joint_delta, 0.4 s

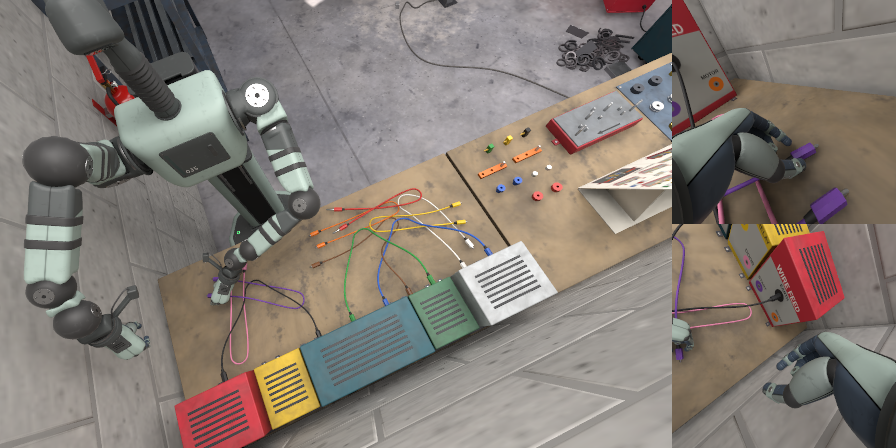R joints 147 -15 -31 100 -32 -36 -3, 492 -283 316, -40 -20 -89, 90 8 -42, 12, tips 12 22 104, 13 56 105, 5 37 63, -8 34 56. L joints 65 4 70 86 10 27 -53, 389 -200 26, -24 -50 -83, -86 50 -5, 12, tips 13 -22 105, 13 -57 105, 6 -36 62, -8 -34 55. Torso joints 794. Base. Camera 732 197 1092, -35 8 -93, 41 91 -8

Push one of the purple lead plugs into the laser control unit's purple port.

R500500500500500500500501t500500500i500500500m500500500r500500500 L485488486474479492489494t500494500i500505500m500500500r500500501
